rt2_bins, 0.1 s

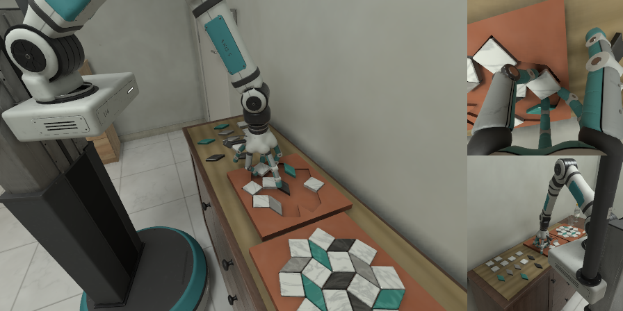R 579 -9 854, 9 7 -99, 75 65 11, 47, tips 0 -32 147, 95 -31 142, 19 25 146, -18 26 146, -94 -30 142. Base. Camera 486 -600 1315, 0 82 -57, 100 -4 -6

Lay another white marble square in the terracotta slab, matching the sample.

0 128 128 126 128 128 128 203 128 128 128 129 128 127 128 128 128 128 129 128 127 128 127 128 128 128
